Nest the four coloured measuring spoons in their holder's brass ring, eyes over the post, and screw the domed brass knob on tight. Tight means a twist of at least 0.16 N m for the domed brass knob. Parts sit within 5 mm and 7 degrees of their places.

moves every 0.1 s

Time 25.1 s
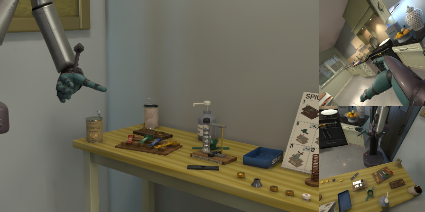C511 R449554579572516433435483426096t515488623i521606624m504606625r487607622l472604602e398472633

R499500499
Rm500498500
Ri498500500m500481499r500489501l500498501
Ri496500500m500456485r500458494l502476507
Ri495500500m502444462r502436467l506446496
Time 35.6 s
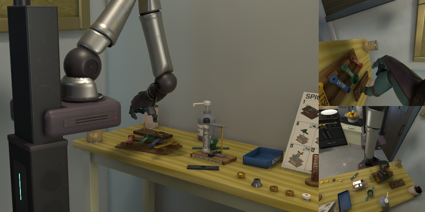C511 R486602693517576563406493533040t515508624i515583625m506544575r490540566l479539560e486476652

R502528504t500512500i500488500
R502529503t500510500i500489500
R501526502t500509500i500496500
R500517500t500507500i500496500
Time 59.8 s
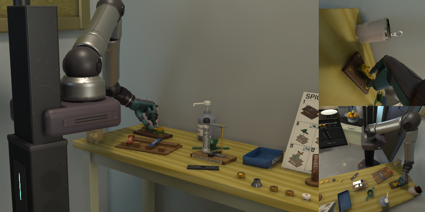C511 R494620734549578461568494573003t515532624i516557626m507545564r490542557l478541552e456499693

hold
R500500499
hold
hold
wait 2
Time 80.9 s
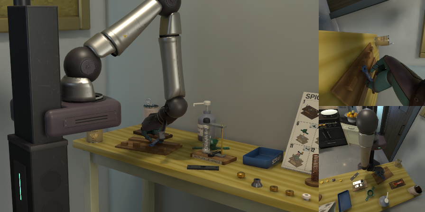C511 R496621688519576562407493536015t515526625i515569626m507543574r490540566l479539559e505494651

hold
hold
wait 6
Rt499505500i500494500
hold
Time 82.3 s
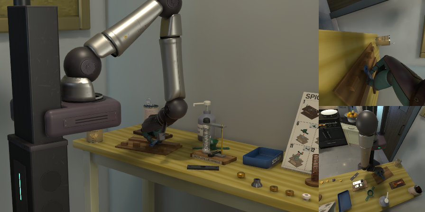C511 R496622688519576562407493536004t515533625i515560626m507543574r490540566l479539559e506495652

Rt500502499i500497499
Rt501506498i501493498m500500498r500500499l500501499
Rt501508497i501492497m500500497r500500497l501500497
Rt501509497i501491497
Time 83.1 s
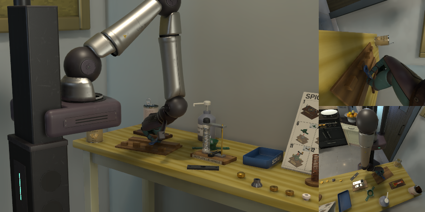C511 R496620688519576562407493537002t515533624i516558626m507544569r491540561l479539555e505493651

R496477516500519500500
R495481520500523500500i501492498m500500497r499501497l500501499
R495486522500525500500
R495490522500526500500
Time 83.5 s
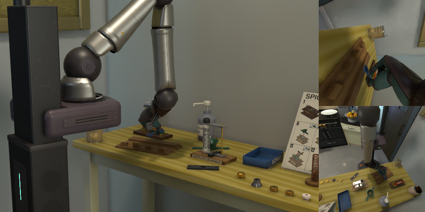C511 R496614694532576556418493557003t515533624i516558626m507544566r490541559l479540553e499487650

R495491522500527500500m500501498r500501499l500501499
R495492522500527500500
R495491522500527500500
R496491522500527500500
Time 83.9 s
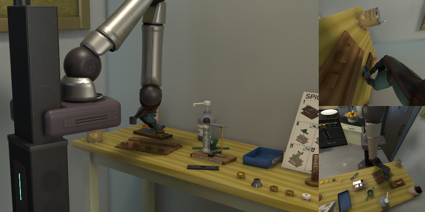C511 R495611701547576545437493577003t515533624i516558626m507545565r490542558l478541552e495484654

R496491523500527500500
R496492523500527499500
R496492523500527499500
R496491523501527499500
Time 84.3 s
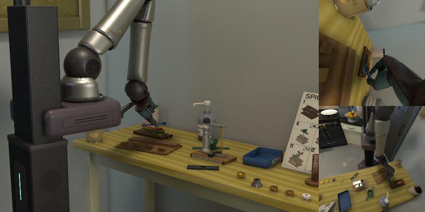C511 R494609708558576530462493592003t515533624i516558626m507545565r490542558l478541552e486482662

R497491522501527500500
R497491523501527500500
R497491523500527500500
R497491523500527500500e465496518
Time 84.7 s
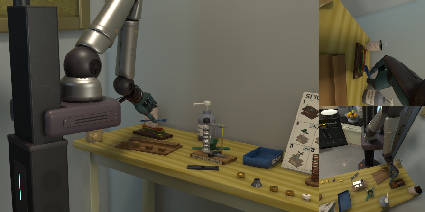C511 R494606715564576513489493599003t515533624i516558626m507545565r490542558l478541552e475480669

R497491523500527500500e467498516
R497491523500528500500e471500515
R497491523500528500500e473502515
R497491524500527500500
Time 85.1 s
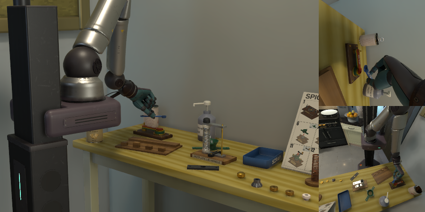C511 R493604722565576494518493598003t515533624i516558626m507545565r490542558l478541552e465480674

R497493523500527500500
R498494523500527500500
R498498523500527501500
R498502523500527501500
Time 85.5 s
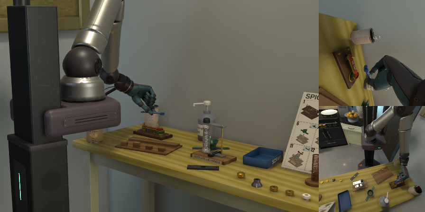C511 R493602729560576476545492589003t515533624i516558626m507545565r490542558l478541552e460483679

R498512520500524501500
R498524515500520500500
R499530509500513500500
R499529505
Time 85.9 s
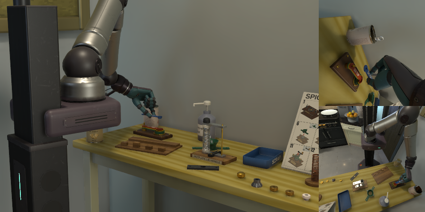C511 R492608735552576462565493576003t515533624i516558626m507545565r490542558l478541552e460492687

R500522501
hold
hold
R500501499
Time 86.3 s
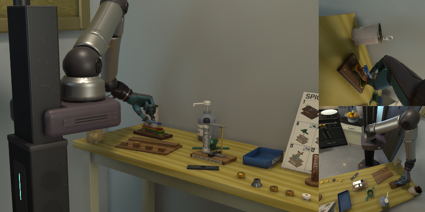C511 R492613735552576461567493574003t515533624i516558626m507545565r490542558l478541552e460497690

hold
hold
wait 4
R500500499502499500500
R501502499503497499500
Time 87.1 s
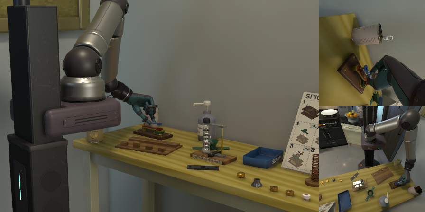C511 R492613735552577462566492575003t515533624i516558626m507545565r490542558l478541552e460497690

R501505499503497499500
R500508498
R500507499
hold
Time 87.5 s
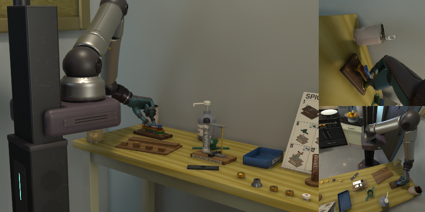C511 R492616735553577465564490576003t515533624i516558626m507545565r490542558l478541552e459498691

R500501499
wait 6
R500500499
R500501499500500501500
R500503499
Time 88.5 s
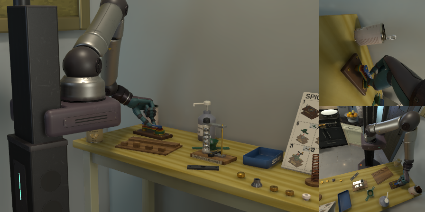C511 R492616735553577465564491576003t515533624i516558626m507545565r490542558l478541552e459499691

R500505499
R499505499
hold
hold
